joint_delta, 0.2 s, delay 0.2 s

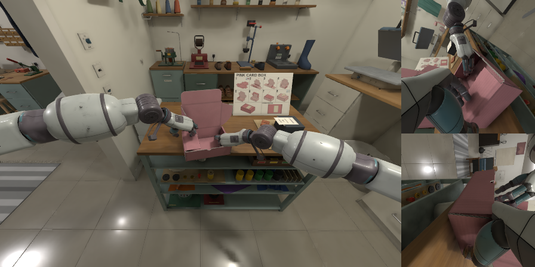R joints 88 55 -75 106 69 -23 -66, 800 -133 846, 80 9 -59, -12 99 -1, 4, tips 17 46 152, 30 69 154, 6 71 151. L joints 113 50 -91 111 69 -42 -21, 756 88 919, 46 9 -88, -18 98 0, 50, tips 22 -24 153, 30 -96 155, 6 -93 154. Torso joints 402. Base. Head 0 40. Camera 228 1 1364, 77 0 -64, 0 -100 0

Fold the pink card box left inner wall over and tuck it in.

R488502487488518553443496t508530487i499480491m500498499 L480478480462481518495487t500493500i500508500m500507500 T499 B500500500
